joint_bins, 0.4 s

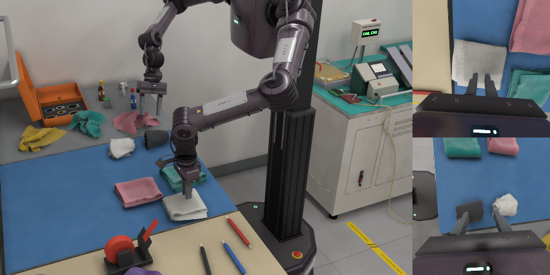R joints 50 62 -79 109 -46 -17 30, 446 -171 924, 24 34 -91, 97 -1 26, 57. L joints 50 45 -76 77 -67 -22 114, 472 266 835, 0 0 -100, 0 -100 0, 16. Torso joints 863. Base. Camera 909 1388 1744, -36 -79 -50, -91 42 -1

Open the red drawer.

128 128 128 127 128 128 128 131 123 120 125 107 141 131 113 37 128 128 128 128
